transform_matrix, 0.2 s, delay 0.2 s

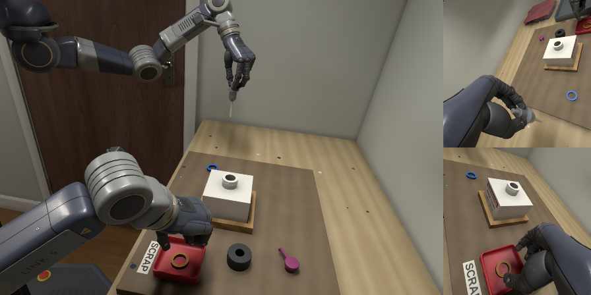R 483 -200 92, -9 15 -99, 85 52 0, 27, tips 15 18 125, 15 77 126, 6 43 74, -10 40 66, -21 39 59. L 618 255 260, 0 0 -100, -57 82 0, 9, tips 14 -33 125, 24 -57 126, 6 -57 125, -10 -43 56, -22 -42 51. Base. Camera 500 -583 514, 10 86 -49, 99 -7 8
right matrix: -0.514 0.853 -0.086 0.483 0.841 0.521 0.147 -0.200 0.170 0.004 -0.985 0.092; gripper: 0.027; thumb: 0.015 0.018 0.125; index: 0.015 0.077 0.126; middle: 0.006 0.043 0.074; ring: -0.010 0.040 0.066; little: -0.021 0.039 0.059
left matrix: -0.822 -0.570 -0.005 0.618 -0.570 0.822 -0.002 0.255 0.005 0.001 -1.000 0.260; gripper: 0.009; thumb: 0.014 -0.033 0.125; index: 0.024 -0.057 0.126; middle: 0.006 -0.057 0.125; ring: -0.010 -0.043 0.056; little: -0.022 -0.042 0.051
base: 0.000 0.000 0.000

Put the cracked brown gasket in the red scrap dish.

right gripper: 0.071; thumb: 0.015 -0.011 0.123; index: 0.016 0.105 0.124
left gripper: 0.000; thumb: 0.017 -0.048 0.121; index: 0.022 -0.046 0.122; middle: 0.006 -0.052 0.123; ring: -0.011 -0.043 0.056
